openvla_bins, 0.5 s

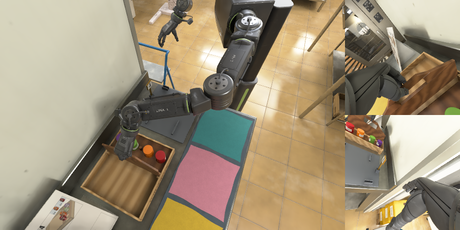R -17 -405 996, 3 52 85, -90 39 -20, 81, tips 13 -10 103, 18 89 104, 3 90 105, -11 90 102, -24 88 86. L -190 153 718, -1 55 83, 45 -74 50, 2, tips 11 -31 104, 18 -46 105, 3 -46 105, -8 -36 47, -19 -35 42. Base. Camera 857, -3 -52 -85

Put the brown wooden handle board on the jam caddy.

128 128 128 128 128 128 255 128 128 128 128 128 128 128 128 128 128 128 128 128 128 128 129 135 138 128 128 128 0 128 129 129 128 129 128 128 128 128 128 128 128 128 128 128 128 128 128
